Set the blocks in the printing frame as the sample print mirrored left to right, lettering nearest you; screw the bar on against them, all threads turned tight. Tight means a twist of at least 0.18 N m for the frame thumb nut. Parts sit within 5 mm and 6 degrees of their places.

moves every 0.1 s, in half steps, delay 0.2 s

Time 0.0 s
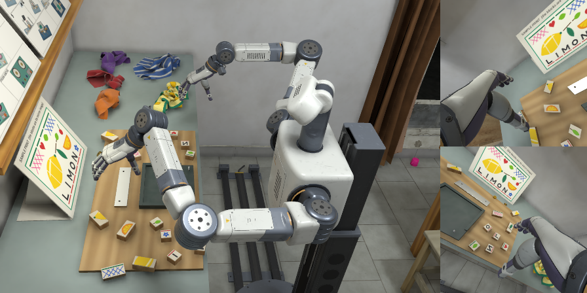C538 R493742641500600500400500491096t515488623i521606624m504606625r487607622l472604602e598691648 L439730507500600500600500509096t515512623i521394624m504394625r487393622l472396602e501714441

hold
E510501
E534504
E562508
E579510
E574509
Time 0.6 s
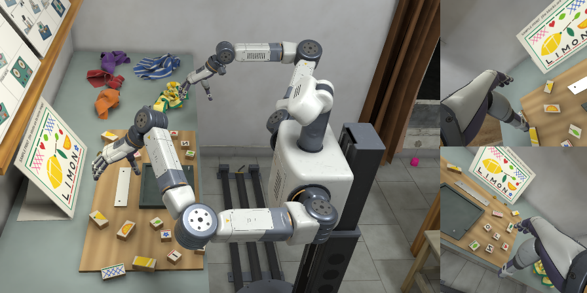C538 R493742641500600500400500491096t515488623i521606624m504606625r487607622l472604602e598691648 L439730507500600500600500509096t515512623i521394624m504394625r487393622l472396602e501714441

E549506
hold
hold
hold
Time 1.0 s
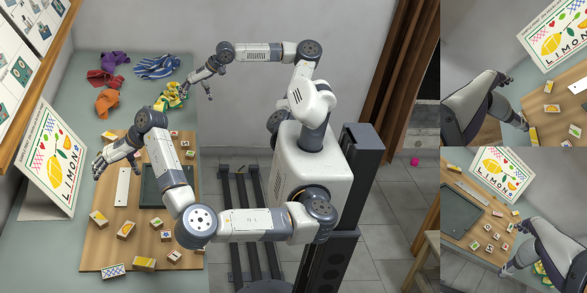C538 R493742641500600500400500491096t515488623i521606624m504606625r487607622l472604602e598691648 L439730507500600500600500509096t515512623i521394624m504394625r487393622l472396602e501714441

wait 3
R500498500 L500498500
R500490500e500490500 L500490500e500490500
R500474500e500474500 L500474500e500474500
R500458500e500460500 L500458500e500460500
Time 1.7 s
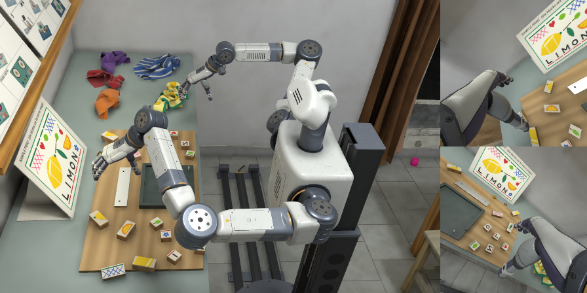C538 R493742641500600500400500491096t515488623i521606624m504606625r487607622l472604602e598691648 L439730507500600500600500509096t515512623i521394624m504394625r487393622l472396602e501714441

R500448500e500456500 L502448500e500452502
R500448500e500456500 L500448500e500452502
R500456500e500458500 L500454500e500456500
R500460500e500458500 L500458500e500458500
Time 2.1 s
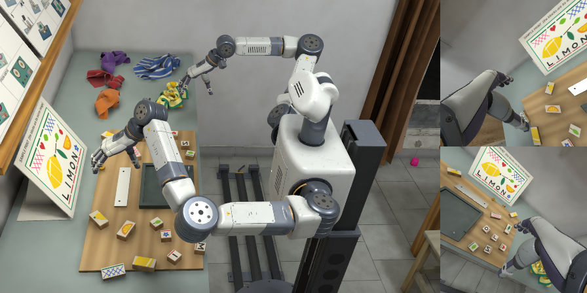C538 R493734641500600500400500491096t515488623i521606624m504606625r487607622l472604602e598684648 L439722507500600500600500509096t515512623i521394624m504394625r487393622l472396602e501706441

R500460500e500458500 L500458500e500458500
R500458500e500458500 L500460500e500458500
R500466500e500458500 L500466500e500462498
R500482500e500468500 L500482500e500476496
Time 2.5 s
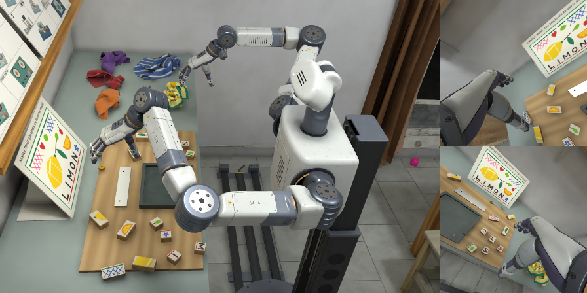C538 R493725641500600500400500491096t515488623i521606624m504606625r487607622l472604602e598675648 L439713507500600500600500509096t515512623i521394624m504394625r487393622l472396602e501697441

Re500486500
hold
R500500500
L500498500
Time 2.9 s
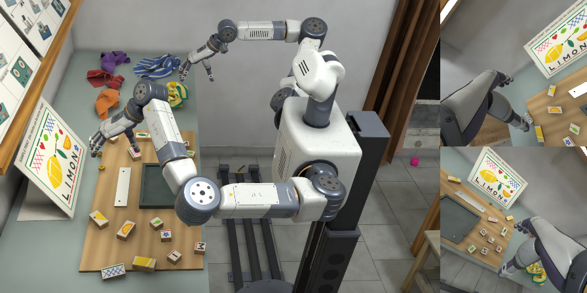C538 R493720641500600500400500491096t515488623i521606624m504606625r487607622l472604602e598669648 L440708507500600500600500509096t515512623i521394624m504394625r487393622l472396602e501692441

hold
B500496500
B500486500
B500473500
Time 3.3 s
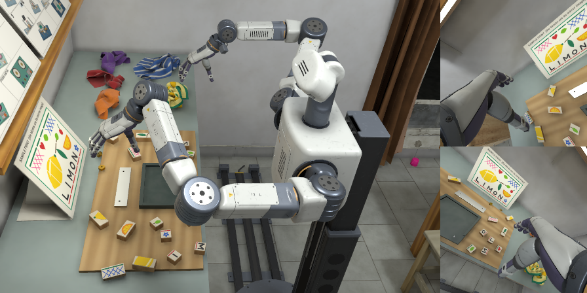C538 R493720641500600500400500491096t515488623i521606624m504606625r487607622l472604602e598669648 L439708507500600500600500509096t515512623i521394624m504394625r487393622l472396602e501692441

B500460500
B500450501
B500442501
B500437501
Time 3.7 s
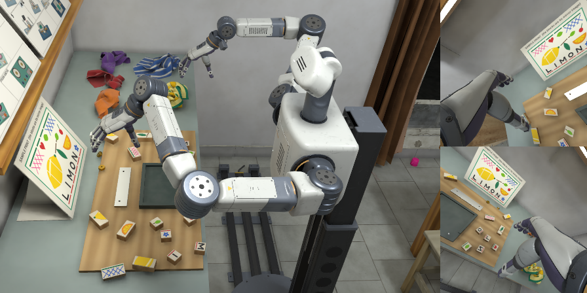C538 R492719649500600501400500491096t515488623i521606624m504606625r487607622l472604602e598669658 L439708515500600501600500509096t515512623i521394624m504394625r487393622l472396602e500692451

B500435500
B500437500
B499440500
B499445501
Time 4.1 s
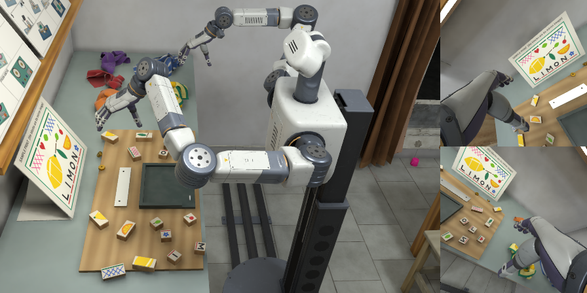C538 R489720677500600500400500491096t515488623i521606624m504606625r487607622l472604602e595669685 L436708542500600500600500509096t515512623i521394624m504394625r487393622l472396602e498692477

B500453501
B500465500
B500476500
B500489500
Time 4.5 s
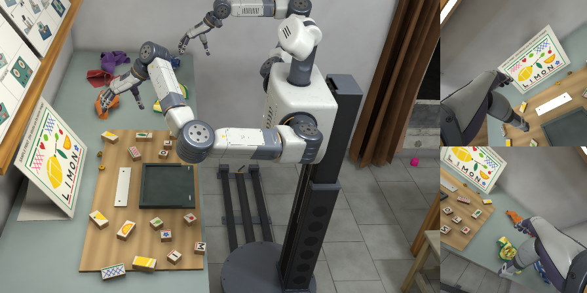C538 R487720701500600500400500491096t515488623i521606624m504606625r487607622l472604602e593669708 L435708567500600500600500509096t515512623i521394624m504394625r487393622l472396602e496692500

hold
hold
hold
hold
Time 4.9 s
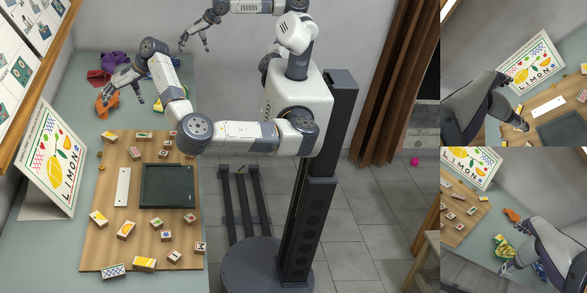C538 R487720707500600500400500491096t515488623i521606624m504606625r487607622l472604602e593669715 L434708573500600500600500509096t515512623i521394624m504394625r487393622l472396602e496692507

hold
hold
hold
hold
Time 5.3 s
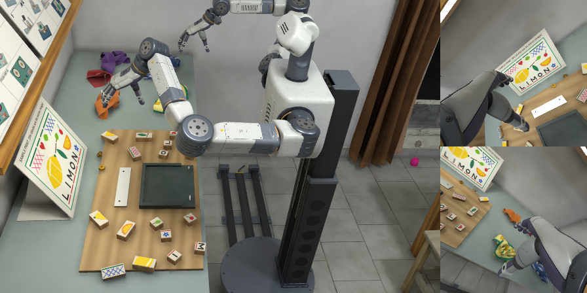C538 R487720706500600500400500491096t515488623i521606624m504606625r487607622l472604602e593669714 L434708572500600500600500509096t515512623i521394624m504394625r487393622l472396602e496692506

hold
hold
hold
Li501500500r500505501
